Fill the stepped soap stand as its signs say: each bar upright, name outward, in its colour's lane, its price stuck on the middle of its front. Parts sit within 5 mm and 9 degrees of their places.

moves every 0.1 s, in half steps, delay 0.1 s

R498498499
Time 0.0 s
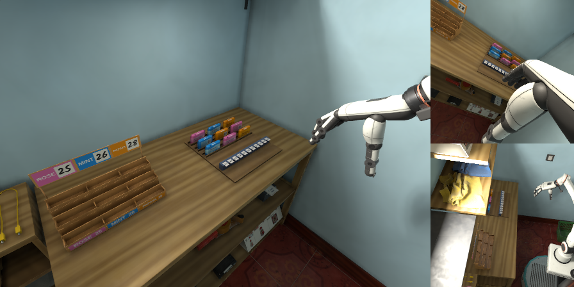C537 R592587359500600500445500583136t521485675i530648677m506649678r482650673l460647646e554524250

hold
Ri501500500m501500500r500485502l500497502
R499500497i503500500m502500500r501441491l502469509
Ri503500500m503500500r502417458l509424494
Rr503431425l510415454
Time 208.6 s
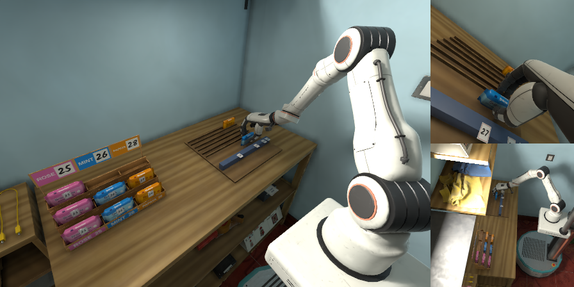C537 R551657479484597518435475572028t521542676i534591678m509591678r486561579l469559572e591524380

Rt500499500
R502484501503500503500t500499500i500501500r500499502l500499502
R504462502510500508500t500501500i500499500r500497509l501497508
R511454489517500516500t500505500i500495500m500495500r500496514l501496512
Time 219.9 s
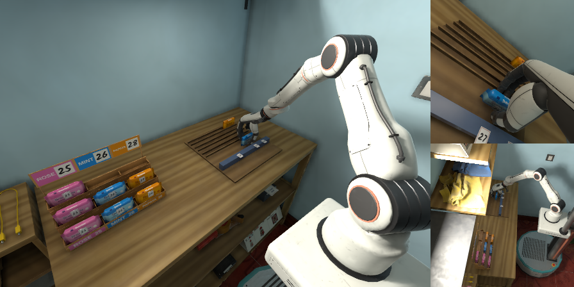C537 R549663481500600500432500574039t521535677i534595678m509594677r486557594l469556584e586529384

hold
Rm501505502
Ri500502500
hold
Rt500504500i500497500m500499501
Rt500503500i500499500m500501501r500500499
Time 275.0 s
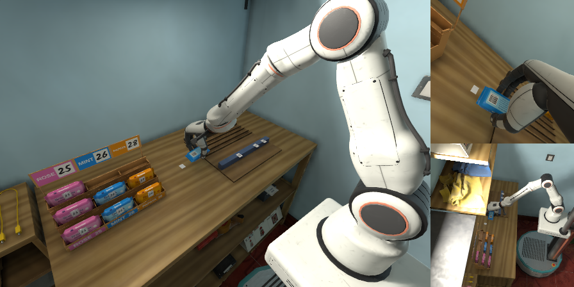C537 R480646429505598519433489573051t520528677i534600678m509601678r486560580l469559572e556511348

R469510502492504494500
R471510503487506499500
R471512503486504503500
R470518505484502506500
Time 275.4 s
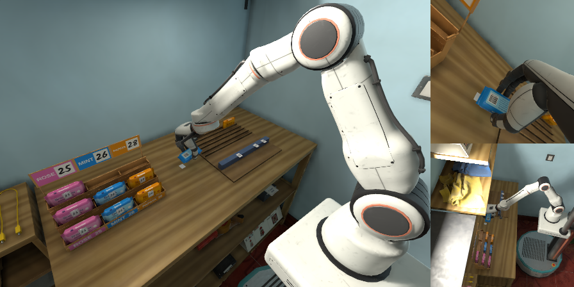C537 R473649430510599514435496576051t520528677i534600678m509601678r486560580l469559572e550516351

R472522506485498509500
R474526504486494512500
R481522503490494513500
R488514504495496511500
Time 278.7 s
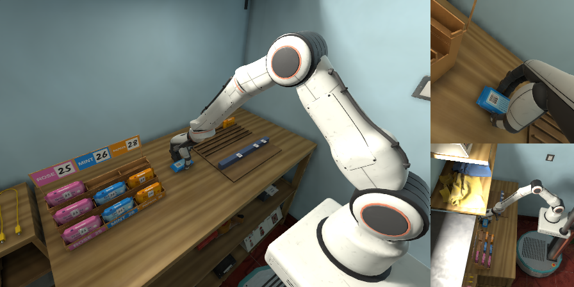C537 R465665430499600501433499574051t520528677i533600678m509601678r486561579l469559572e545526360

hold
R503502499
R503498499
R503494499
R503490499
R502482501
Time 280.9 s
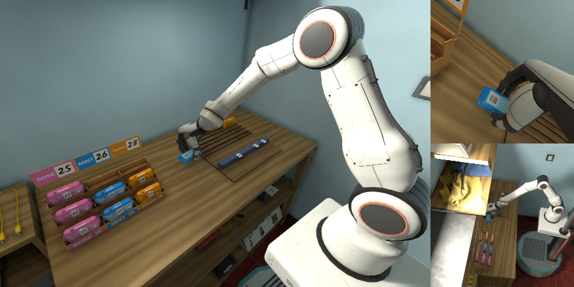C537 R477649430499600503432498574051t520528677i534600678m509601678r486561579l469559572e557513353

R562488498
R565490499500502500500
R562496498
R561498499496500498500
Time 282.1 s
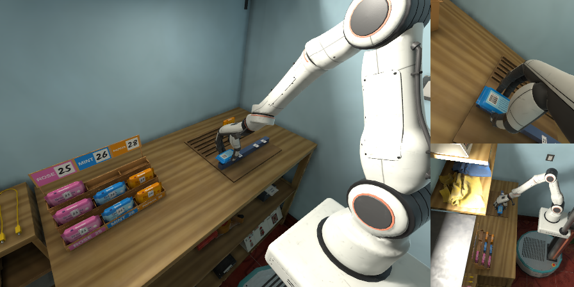C537 R520651431498600501433498574051t521528677i534600678m509601678r486561579l469559572e576505352

hold
hold
R501498498
hold
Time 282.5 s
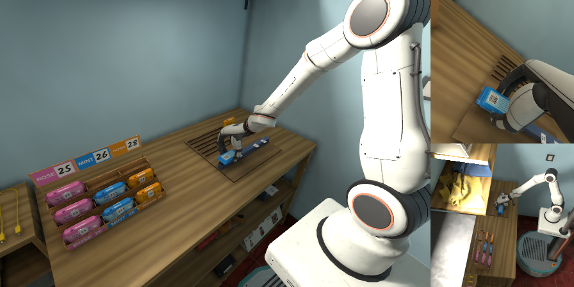C537 R521651431499600501433498574051t521528677i534600678m509601678r486561579l469559572e576505352

R501502498
R501504498
R502506496
R503508497t500512498m500496499
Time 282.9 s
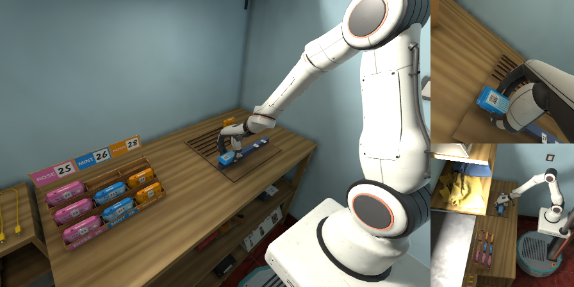C537 R521652431499600501433498574051t521528677i534600678m509601678r486561579l469559572e576506353

R503510499t500505499i500497499m500498499
R503508499t500499500i500501500m500501500
R501504498
Rt501499500i500502500m500502500
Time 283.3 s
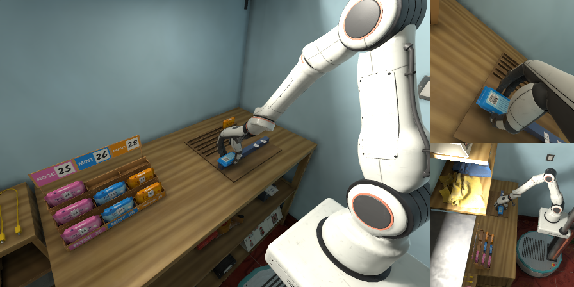C537 R521654431499600501433498574054t520526677i534602678m509602678r486561579l469559572e575507354

Rt500498500i500502500m500502500
Rt500496500i500504500m500504500
R503484497504500502500t501493500i500510500m500509500r500498506l501498505
R503464497505500504500t501496500i500508500r500498505l500498504
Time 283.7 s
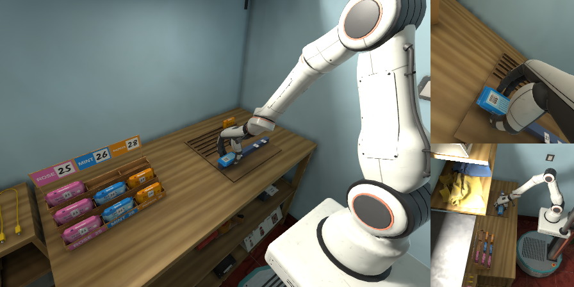C537 R521653431499600502433497574064t520522677i534607679m509607678r486560581l469559573e575506353

R504454495506500507500t501499500r500498510l501497508
R504456495506500507500m500501500l500499505
R504470495505500504500r500500505l500500504
Rr500500503l501500502
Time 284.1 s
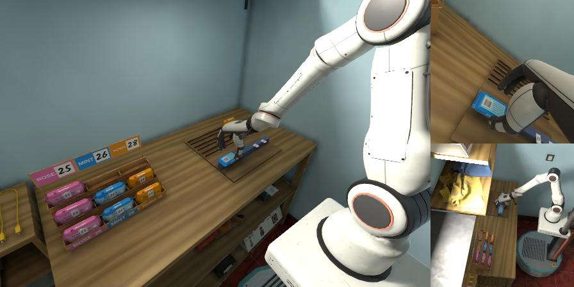C537 R522644430494600507433491574070t521521677i534612678m509612678r486558590l469556581e579502346

Rr500500503l501500502
Rl501500502
Rr500499502l500500502
hold
R501498498501500503500t500504500i500495500m500496500l501499501
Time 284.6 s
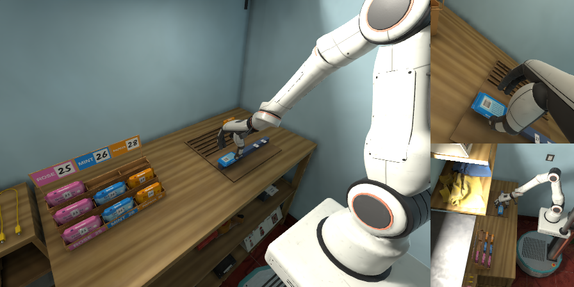C537 R521644430494600507433491574070t521521677i534612678m509612678r486557594l469556584e579502346

R504498495504494506500t500505500i500494500m500495500
R508500490510488513500t500505500i500494500m500495500
R511506485519482523500t500504500m500496500
R513508484524482530500i500497500m500498500r500500499
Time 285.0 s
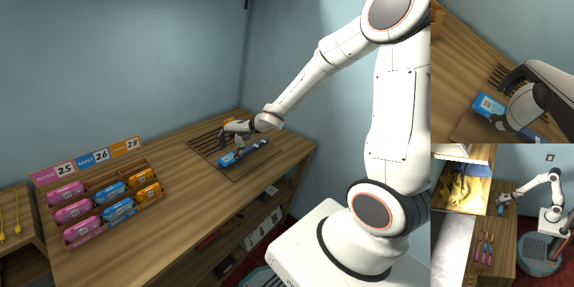C537 R522644429487598512430483569059t521526677i534605678m509607678r486557594l470555584e581503348

R515512485528490531500t500499500i500499500
R512514486528496531500t500501500m500499500
R512518486527500529500
R512520486527504529500t500503500i500496500m500497500
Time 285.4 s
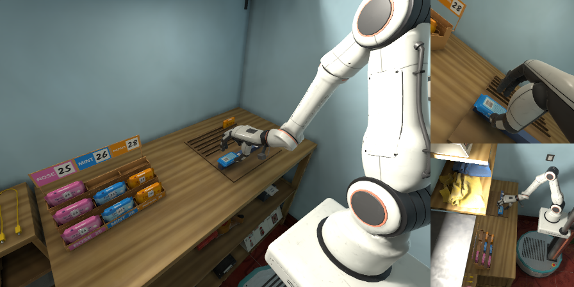C537 R523646427465589530432454557056t521527677i534604678m509605678r486557594l470555584e582509360

R512522488524506530500t500505500i500495500m500495500
R513526490522506531500t500505500m500495500
R513532490523506529500t500504500
R513534490523504527500t500503499i500497499
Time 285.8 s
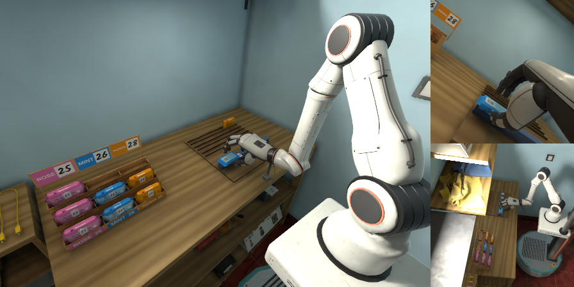C537 R525650426450573547447431550046t522532677i534599678m509600678r486557594l470555584e580526380

R510530491521504522500t500501500i500499500
R505524493517504516500
R500514496513504510500i500501500
R498506499508506508500
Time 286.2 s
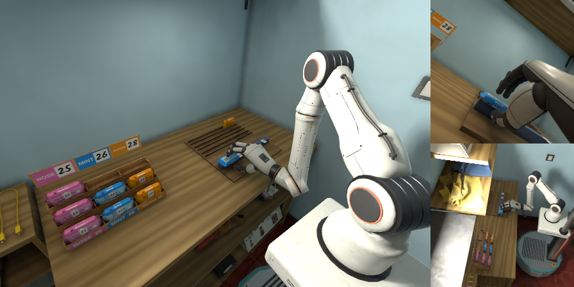C537 R527655425442558558459418540044t522534677i534598678m509599678r486557594l470555584e578543392

R494504504507506505500
R490502509507506505500t500503500i500497500m500497500
R486502514505506504500t500505500i500495500m500495500
R486500514501506503500t500505500m500495500
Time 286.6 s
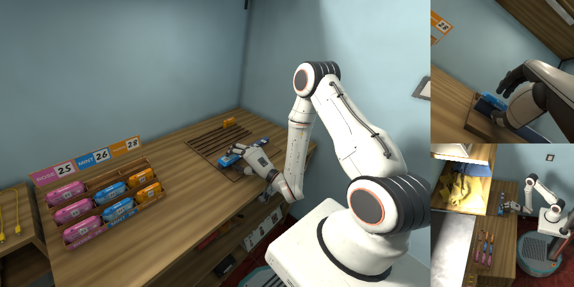C537 R525655427443552564464415538039t522536677i534596678m509596678r486557594l470555584e573548393

Rt499505500i500495500m500495500
Rt499504500i500495500m500495500
Rt500499500i500495500m500495500
Ri500495500m500495500
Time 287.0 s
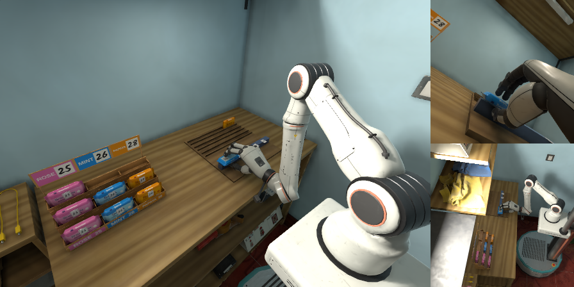C537 R524655429444552564465415538029t521540677i534590678m509590678r486557594l470555584e571548392

Ri500495500m500495500
Ri500495500m500495500
Rt500502500i500499500m500499500
Rt500507499i500499499m500499499l500500499
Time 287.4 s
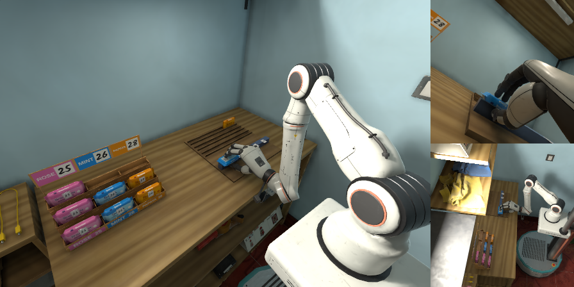C537 R524655429444552564465415538027t521537677i534585678m509585678r486557594l470555584e571548392

Rt500511498i499497499m500498498r500501496l500501497
R500500500t501512497i499495498m500495497r500500496l501500496
Rt501509498i499494498m500495498r500500496l501501496
Rt501508498i499492498m500493498r500500496l501501496
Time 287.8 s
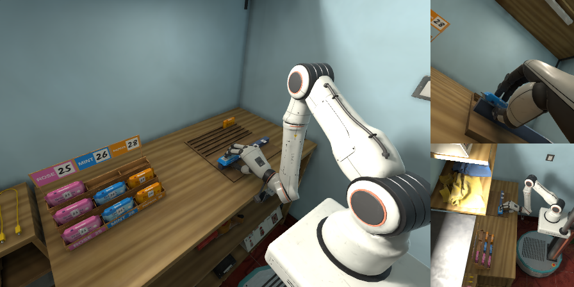C537 R523655429444552564465415538023t522542676i534586678m509586678r486557590l470556581e571548392

Rr500500496
Rr500501496l500501497
R501498498i499493498r500501496l500501497
R500488500498502495500
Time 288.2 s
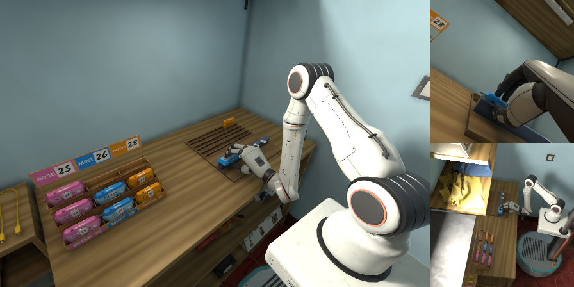C537 R523655429444552565465414538023t522541676i534585678m509585678r486558585l470557577e571548392

R500476500494504489500r499501496l500501497
R498462499490502483500
R498456499486500481500t500509499r499501497l500501498
R500462500480498485500
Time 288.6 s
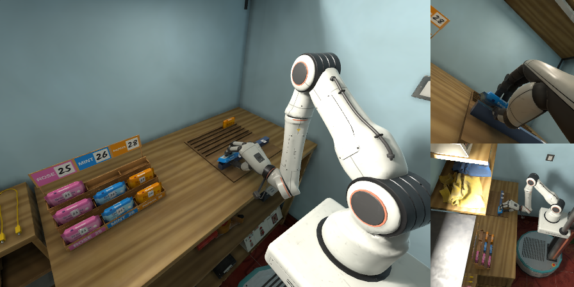C537 R523649429451562561457421545019t522543676i534583678m509583677r486559581l469559573e572532383

R501472503474498489500t500509498r500502499
R499480508466498492500
R495486513462498493500
R488488519461498490500
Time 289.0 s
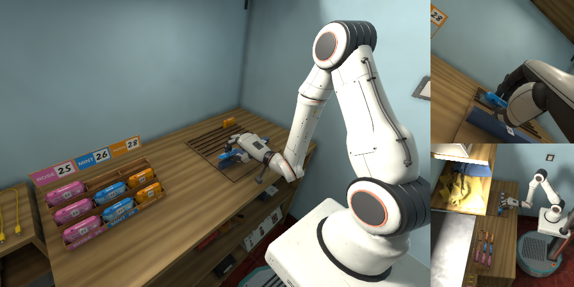C537 R522646430454575547452434558018t521543676i534583678m509583677r486560580l469559573e577516369

R483490525460498486500
R477490529463498480500
R474490530469500476500
R471490533473500471500
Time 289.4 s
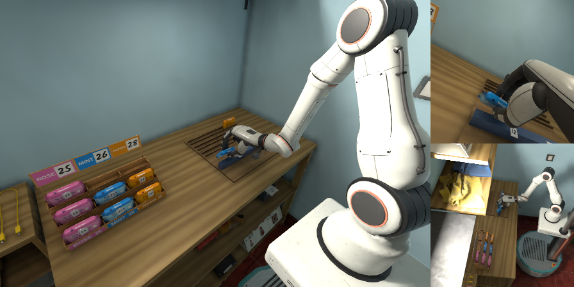C537 R518646434462590522445459572018t521543676i534583678m509583677r486560580l469559573e579508358

R466492534478498465500
R470494531487496464500
R475494524496494468500
R479498519498494473500
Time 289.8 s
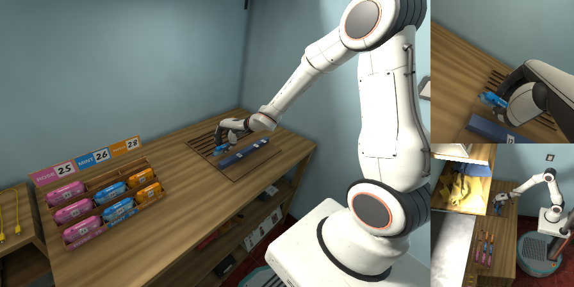C537 R512646441485599508436484575018t521543676i534583678m509583677r486560580l469559573e574507355

R485510515497496481500
R490520513496498490500
R496522509495500496500
R498514506496502498500
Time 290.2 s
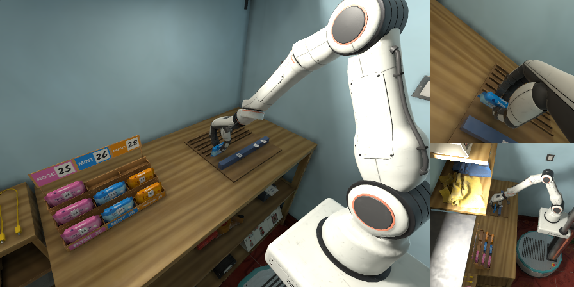C537 R509650444498600504433496574018t521543676i534583678m509583677r486560580l469559573e570511359

R502506501
hold
hold
hold
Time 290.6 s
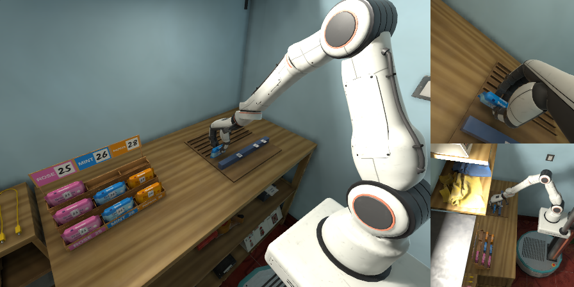C537 R509651444498600503433497575018t521543676i534583678m509583677r486560580l469559573e570511359

R501498498498500499500t502508498r499501499
R500500500496502498500
R500502500494502498500
R501504498494502498500
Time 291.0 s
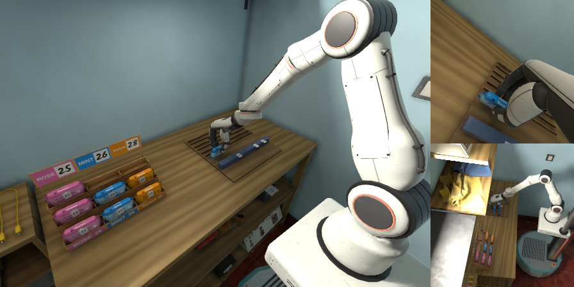C537 R509652444499600500434499575018t522543676i534583678m509583677r485561579l469559573e570512360

R500504500495504496500
R500506500496504494500
R500508500497504492500
R502508501
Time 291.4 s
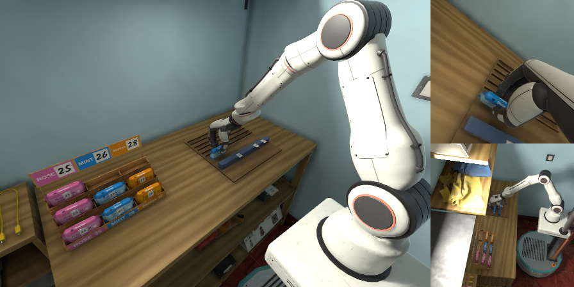C537 R509653444503600497436504577018t522543676i534583678m509583677r485561579l469559573e568513361

R500506500500502496500
R501506498499502497500
R500506500499502497500
R502506501
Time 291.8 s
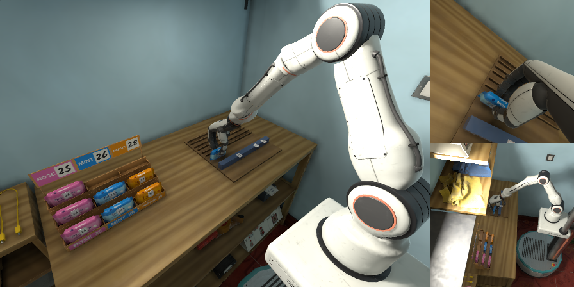C537 R509655444505600496437507578018t522543676i534583678m509583677r485561579l469559573e567514362

R500508500498500499500
R500508500
hold
R503500499
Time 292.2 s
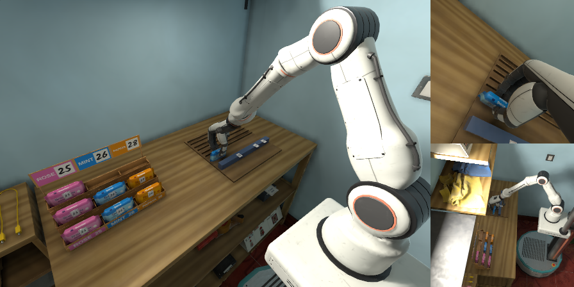C537 R509657445506600495437508578018t522544676i534583678m509583677r485561579l469559573e566515363

hold
hold
Rt500506499i499496499m500497499
Rt500502500i500499500m500499500
Rt500499500i500501500m500501500l500500501
